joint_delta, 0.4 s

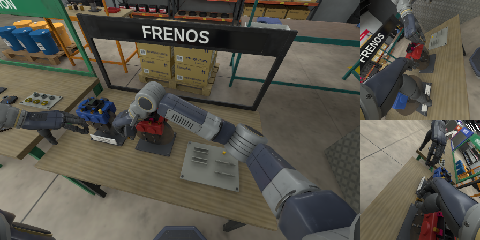R joints -8 65 -61 73 61 -71 -8, 446 196 263, 0 0 -100, 22 97 0, 0, tips 15 37 124, 16 58 125, 7 45 63, -10 42 56, -22 42 51. L joints -102 -62 123 73 99 -100 -78, 437 413 277, 11 -13 -99, -35 92 -16, 96, tips 15 12 123, 21 -106 124, 4 -106 125, -13 -107 122, -28 -104 102. Torso joints 645. Base. Head 0 49. Camera 112 2 743, 66 0 -75, 0 -100 0

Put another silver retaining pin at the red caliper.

R502494488510471510515500t501514496i502486495m500500500r500500500l501499501 B500500500
